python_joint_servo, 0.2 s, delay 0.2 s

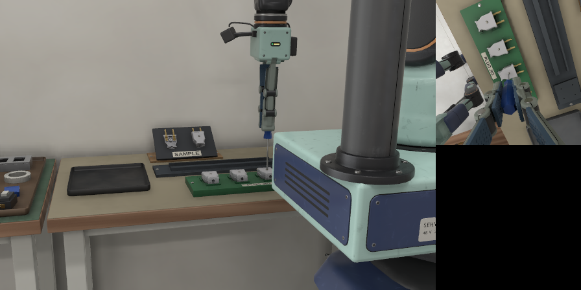R joints -37 20 -33 123 17 40 -90, 419 55 988, 1 0 -100, 99 -13 1, 16. Torso joints 408. Base. Camera -486 393 1179, 94 -24 -25, -25 -97 1
arm.servo_j([-0.642, 0.354, -0.572, 2.146, 0.294, 0.705, -1.567])
arm.gripper.move(0.016)
torso.move(0.408)
base.move(0.000, 0.000, 0.000)

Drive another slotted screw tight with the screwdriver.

arm.servo_j([-0.621, 0.360, -0.557, 2.143, 0.297, 0.700, -1.607])
arm.gripper.move(0.000)
